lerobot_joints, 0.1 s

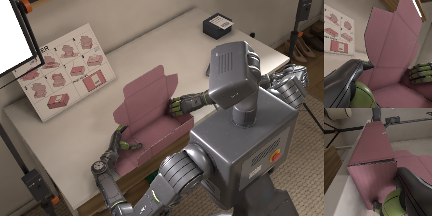R joints 36 56 -67 112 58 -8 -50, 472 -106 832, 73 24 -64, -3 95 32, 16, tips 12 35 122, 21 66 125, 4 66 125, -13 66 122, -28 66 110. L joints 15 29 -19 79 122 -52 -37, 484 112 833, -9 -93 -36, -87 25 -42, 78, tips 15 -2 124, 21 -96 125, 4 -94 126, -12 -95 122, -27 -95 107. Torso joints 391. Base. Camera -431 566 2017, 58 -38 -72, -62 -78 -9
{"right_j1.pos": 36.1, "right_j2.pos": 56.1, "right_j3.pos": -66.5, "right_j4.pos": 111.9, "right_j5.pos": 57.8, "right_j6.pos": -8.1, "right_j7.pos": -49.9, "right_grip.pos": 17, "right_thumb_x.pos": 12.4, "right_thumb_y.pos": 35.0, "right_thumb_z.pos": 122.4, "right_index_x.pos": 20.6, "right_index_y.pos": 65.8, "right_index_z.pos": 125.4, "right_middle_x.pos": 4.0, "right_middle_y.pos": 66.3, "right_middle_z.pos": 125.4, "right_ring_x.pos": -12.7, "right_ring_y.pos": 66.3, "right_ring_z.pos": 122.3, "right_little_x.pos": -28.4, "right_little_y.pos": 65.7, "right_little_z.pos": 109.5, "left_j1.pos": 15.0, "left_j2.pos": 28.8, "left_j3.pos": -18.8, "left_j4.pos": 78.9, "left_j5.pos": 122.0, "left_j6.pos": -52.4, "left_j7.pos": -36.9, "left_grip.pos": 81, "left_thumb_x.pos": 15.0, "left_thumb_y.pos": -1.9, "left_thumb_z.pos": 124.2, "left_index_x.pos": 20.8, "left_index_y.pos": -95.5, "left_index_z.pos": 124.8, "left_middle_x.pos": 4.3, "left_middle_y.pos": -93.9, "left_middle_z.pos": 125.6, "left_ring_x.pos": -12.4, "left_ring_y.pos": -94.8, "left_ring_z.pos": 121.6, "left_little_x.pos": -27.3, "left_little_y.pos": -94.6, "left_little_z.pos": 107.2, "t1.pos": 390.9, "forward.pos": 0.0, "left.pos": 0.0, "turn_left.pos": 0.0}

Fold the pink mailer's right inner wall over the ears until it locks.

{"right_j1.pos": 37.8, "right_j2.pos": 55.7, "right_j3.pos": -70.6, "right_j4.pos": 108.9, "right_j5.pos": 59.7, "right_j6.pos": -4.5, "right_j7.pos": -51.2, "right_grip.pos": 2, "right_thumb_x.pos": 21.4, "right_thumb_y.pos": 43.0, "right_thumb_z.pos": 120.4, "right_index_x.pos": 20.6, "right_index_y.pos": 57.8, "right_index_z.pos": 122.4, "right_middle_x.pos": 4.3, "right_middle_y.pos": 60.2, "right_middle_z.pos": 122.4, "right_ring_x.pos": -12.7, "right_ring_y.pos": 60.3, "right_ring_z.pos": 120.3, "right_little_x.pos": -27.7, "right_little_y.pos": 61.3, "right_little_z.pos": 108.6, "left_j1.pos": 15.0, "left_j2.pos": 28.1, "left_j3.pos": -18.4, "left_j4.pos": 77.8, "left_j5.pos": 122.1, "left_j6.pos": -53.1, "left_j7.pos": -39.2, "left_grip.pos": 83, "left_thumb_x.pos": -4.5, "left_thumb_y.pos": 2.0, "left_thumb_z.pos": 120.6, "left_index_x.pos": 21.9, "left_index_y.pos": -90.5, "left_index_z.pos": 126.0, "left_middle_x.pos": 4.4, "left_middle_y.pos": -93.8, "left_middle_z.pos": 125.3, "left_ring_x.pos": -12.3, "left_ring_y.pos": -94.7, "left_ring_z.pos": 121.5, "left_little_x.pos": -27.6, "left_little_y.pos": -95.0, "left_little_z.pos": 106.9, "t1.pos": 390.3, "forward.pos": 0.0, "left.pos": 0.1, "turn_left.pos": 0.0}
